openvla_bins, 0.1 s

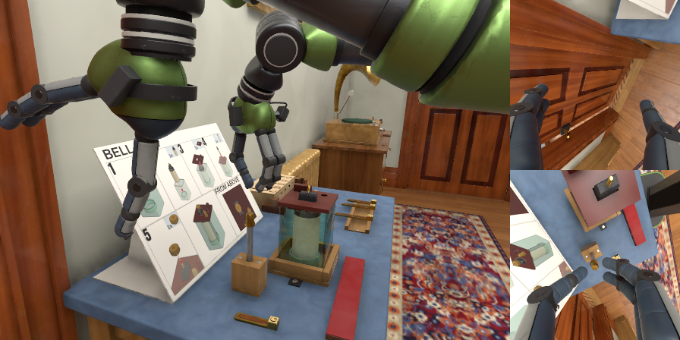R 2 19 588, 7 98 19, 71 8 -70, 21, tips 0 -19 145, 12 18 147, -12 18 146. L -179 0 327, -70 63 34, 68 73 3, 126, tips 0 75 145, 12 -74 147, -12 -74 147. Base. Camera 378, 1 -97 -26

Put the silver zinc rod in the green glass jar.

126 132 128 127 125 128 41 128 128 128 128 128 128 128 128 128 128 128 128 128 128 128 255 128 128 128 128 128 128 128 128 128 128 128 128
